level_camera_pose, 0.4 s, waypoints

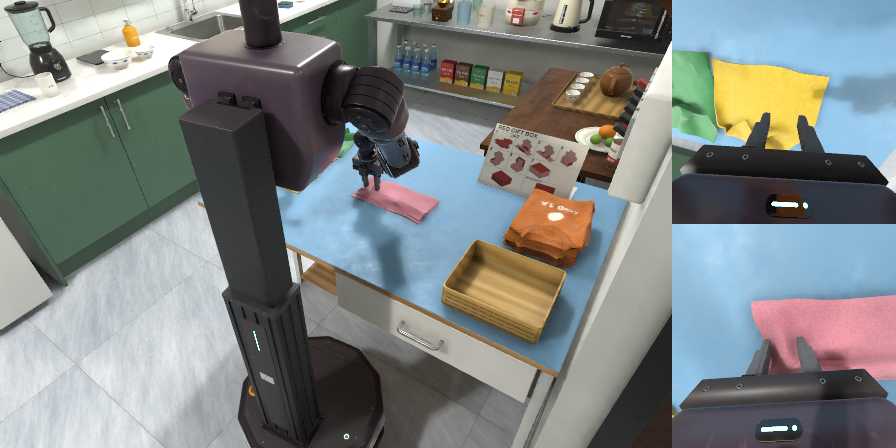R 71 919 1332, 8 99 11, 81 0 -59, 36. L -207 807 1420, 7 99 12, -48 14 -87, 39. Base. Camera 1739, -4 63 77, 100 6 0
R518730583508599511581500441036 L448702605507599512452514413039 B500500500

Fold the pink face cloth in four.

R519730582508599511581500441026 L448702605507599511452513413039
